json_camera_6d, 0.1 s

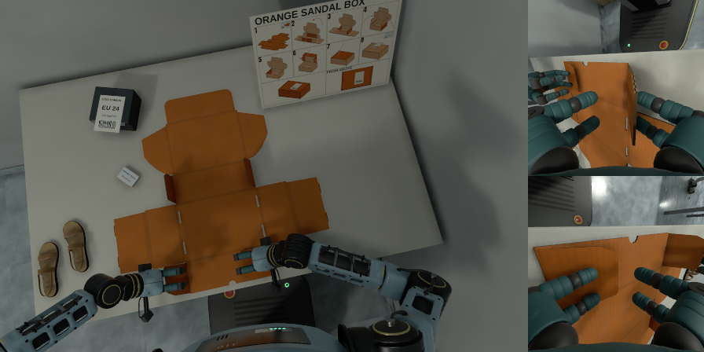R -50 247 1066, -59 30 75, -78 3 -62, 41, tips 19 -29 113, 19 29 113, -19 29 113, -19 -29 113. L -233 282 1027, 61 9 79, -78 25 57, 41, tips 19 29 113, 19 -29 113, -19 -29 113, -19 29 113. Base. Camera 1118, 0 -22 -98
{"right": {"position": [-0.050, 0.247, 1.066], "rotation": [0.207, 0.954, -0.215, -0.780, 0.028, -0.625], "gripper": 0.041, "thumb": [0.019, -0.029, 0.113], "index": [0.019, 0.029, 0.113], "middle": [-0.019, 0.029, 0.113], "ring": [-0.019, -0.029, 0.113]}, "left": {"position": [-0.233, 0.282, 1.027], "rotation": [0.144, 0.966, -0.216, -0.781, 0.245, 0.574], "gripper": 0.041, "thumb": [0.019, 0.029, 0.113], "index": [0.019, -0.029, 0.113], "middle": [-0.019, -0.029, 0.113], "ring": [-0.019, 0.029, 0.113]}, "base": [0.000, 0.000, 0.000]}

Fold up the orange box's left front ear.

{"right": {"position": [-0.050, 0.251, 1.077], "rotation": [0.208, 0.953, -0.219, -0.771, 0.022, -0.636], "gripper": 0.050, "thumb": [0.019, -0.045, 0.118], "index": [0.019, 0.029, 0.113], "middle": [-0.019, 0.029, 0.113], "ring": [-0.019, -0.045, 0.118]}, "left": {"position": [-0.200, 0.269, 1.013], "rotation": [0.204, 0.955, -0.214, -0.772, 0.292, 0.565], "gripper": 0.041, "thumb": [0.019, 0.029, 0.113], "index": [0.019, -0.029, 0.113], "middle": [-0.019, -0.029, 0.113], "ring": [-0.019, 0.028, 0.112]}, "base": [0.000, 0.000, 0.000]}
